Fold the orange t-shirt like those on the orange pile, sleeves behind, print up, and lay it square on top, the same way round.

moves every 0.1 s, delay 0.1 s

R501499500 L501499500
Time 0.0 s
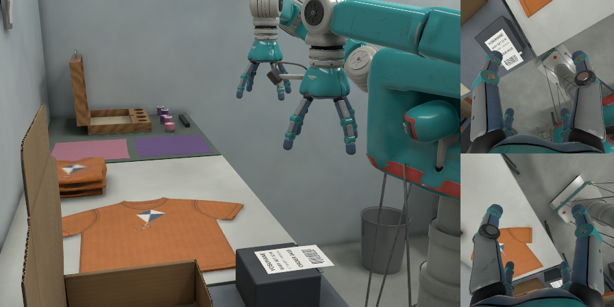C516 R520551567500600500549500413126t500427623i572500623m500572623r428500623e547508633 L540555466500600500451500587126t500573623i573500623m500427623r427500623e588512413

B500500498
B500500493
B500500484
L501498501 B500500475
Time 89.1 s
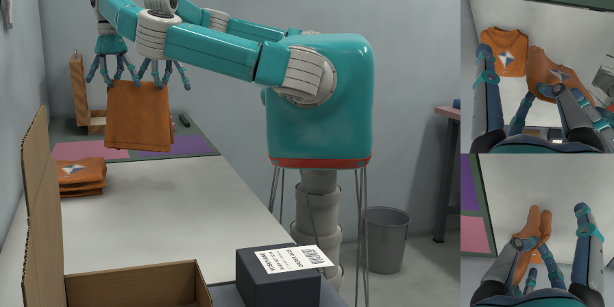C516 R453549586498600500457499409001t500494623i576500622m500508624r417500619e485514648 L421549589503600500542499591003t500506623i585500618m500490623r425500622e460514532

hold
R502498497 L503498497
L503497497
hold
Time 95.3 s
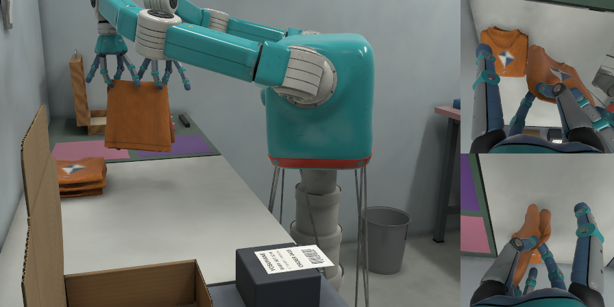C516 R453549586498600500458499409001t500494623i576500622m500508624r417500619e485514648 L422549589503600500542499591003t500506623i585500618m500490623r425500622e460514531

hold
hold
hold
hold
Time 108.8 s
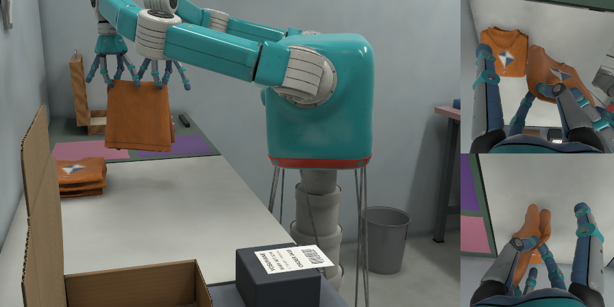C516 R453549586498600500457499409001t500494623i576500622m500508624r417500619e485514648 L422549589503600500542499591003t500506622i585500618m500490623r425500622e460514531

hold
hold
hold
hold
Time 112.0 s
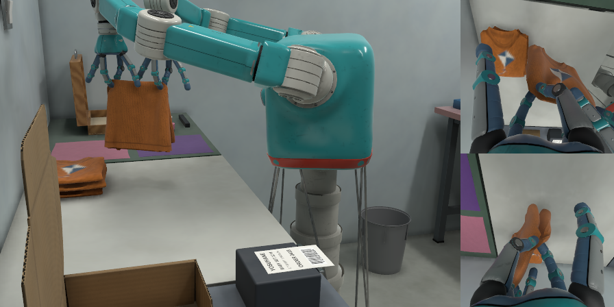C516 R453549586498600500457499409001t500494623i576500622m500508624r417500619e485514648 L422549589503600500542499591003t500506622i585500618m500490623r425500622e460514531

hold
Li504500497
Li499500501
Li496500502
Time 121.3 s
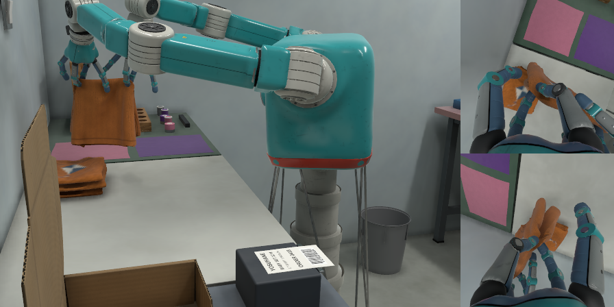C516 R428549598476596513477507403001t500494623i576500622m500508624r417500619e486511646 L397548595479588542522463590003t500506622i540500623m500490623r425500622e457520522

R486498506503496505500 L486499502508496504500
R487498507503496505500 L486498502508495503500
R487498507502496504500 L487498503508495503500
R486498507502496504500 L488499503508496504500
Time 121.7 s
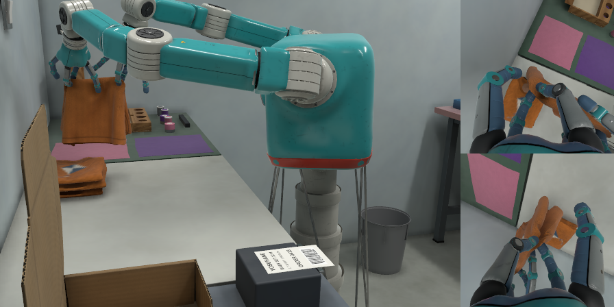C516 R422548601469594515483510402001t500494623i576500622m500508624r417500619e486511645 L391548597472581551518452586003t500506622i540500623m500490623r425500622e456523521

R486498507503496504500 L487499503508496504500
R487498506503497504500 L487499502508495503500
R488498506502497504500 L488498503508496503500
R488498506502496503500 L489498502508496504500
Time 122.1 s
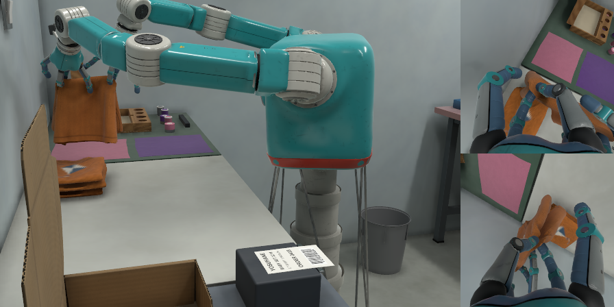C516 R415548604463591517487513402000t500494623i576500622m500508624r417500619e486511645 L385548598464573558515443581003t500506622i540500623m500490623r425500622e456526520

R488499506503497503500 L489499502507496504500
R489499505503497504500 L489499502507496503500
R490498505502497504500 L490499502507496503500
R490498506502497503500 L491498503506497503500
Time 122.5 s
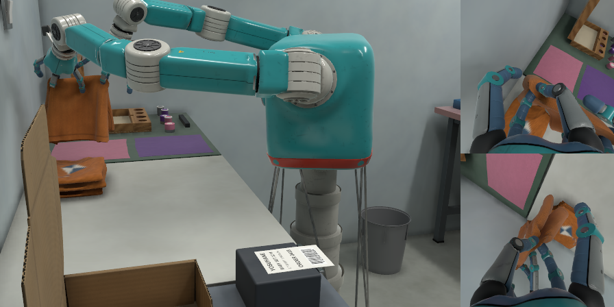C516 R410548607458589519491516402000t500494623i576500622m500508624r417500619e486512644 L379548599457565563513435575003t500506622i540500623m500490623r425500622e456529520

R490498505502497502500 L491498502506497502500
R491498504502497503500 L491499502506497502500
R492498504502498503500 L492499502505497503500
R492499505501498502500 L493499502504497503500
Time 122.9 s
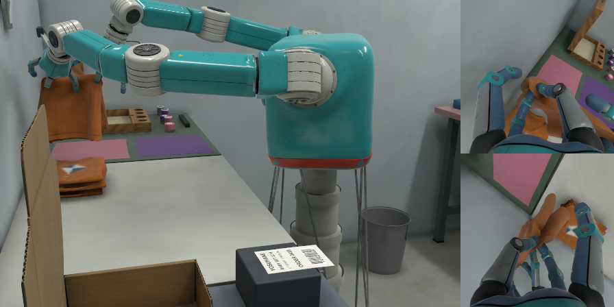C516 R405548609454587519495519402000t500494623i576500622m500508624r417500619e486513643 L375548601452557567512429570003t500506622i540500623m500490623r425500622e456532521

R493498503501498502500 L493498501504497502500
R494498503501498502500 L494498501505498501500
R495498503501498502500 L495498502504498501500
R497498502501499502500 L497499501502499501500
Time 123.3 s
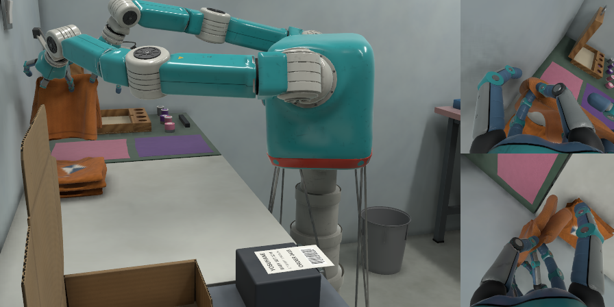C516 R401548611451585519497520402000t500494623i576500622m500508624r417500619e486514642 L371548601449552568511425565003t500506622i540500623m500490623r425500622e456533522

R500498500
L501498499
hold
hold
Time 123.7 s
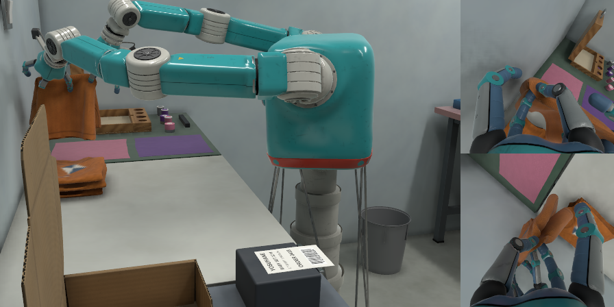C516 R401548611450584520497521402000t500494623i576500622m500508624r417500619e486514642 L370548602448551569512425565003t500506622i540500623m500490623r425500622e456534523

hold
hold
R501498500
hold
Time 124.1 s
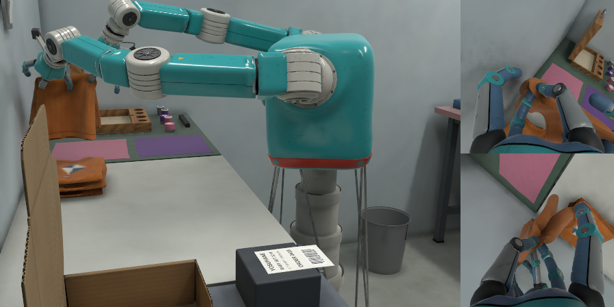C516 R401548611450584520497521402000t500494623i576500622m500508624r417500619e486514642 L370548601448551568512425565003t500506622i540500623m500490623r425500622e456534523

hold
hold
hold
hold
hold
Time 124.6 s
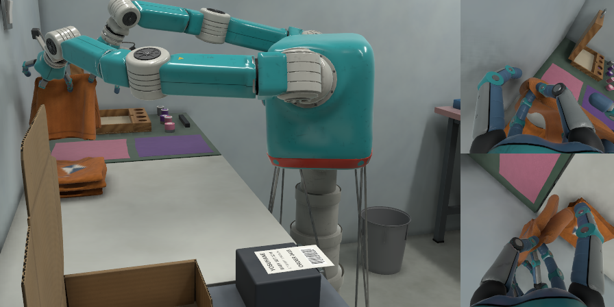C516 R401548612450584520497521402000t500494623i576500622m500508624r417500619e486514642 L370548601448551568512425565003t500506622i540500623m500490623r425500622e456534523

hold
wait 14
R502501499499500499500 L501501499
R502504498 L502504498499501499500
R502506497499500499500 L502506497498502498500
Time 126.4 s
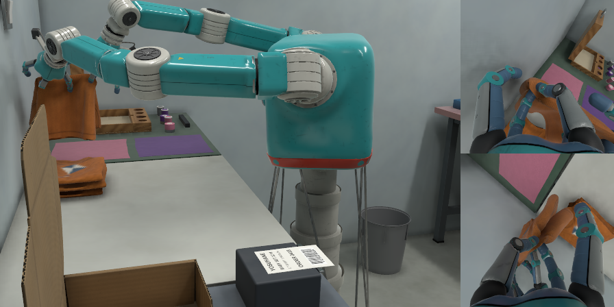C516 R401548611450585519498521402000t500494623i576500622m500508624r417500619e486514642 L370548601448551569512425565003t500506622i540500623m500490623r425500622e456534522

R503507497498500499500 L502506498498502498500
R503507497497500499500 L502507498498502498500
R503507497498500499500 L502507497497502498500
R503508497498500499500 L503508496497502498500
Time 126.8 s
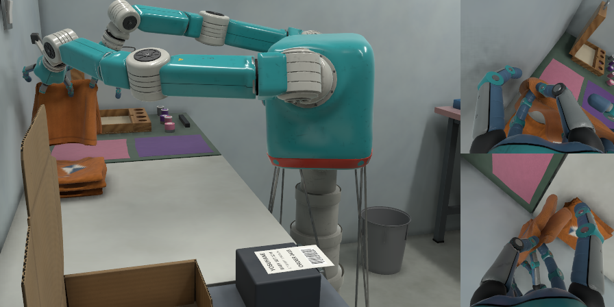C516 R402552610452586517498518402000t500494623i576500622m500508624r417500619e485516643 L371552600451554568512427567003t500506622i540500623m500490623r425500622e456534523

R503508496498500499500 L503508496498502498500
R503508496497500498500 L502509495497502497500
R503509495497500498500 L503509495497502497500
R503509495497500499500 L503508495497502498500
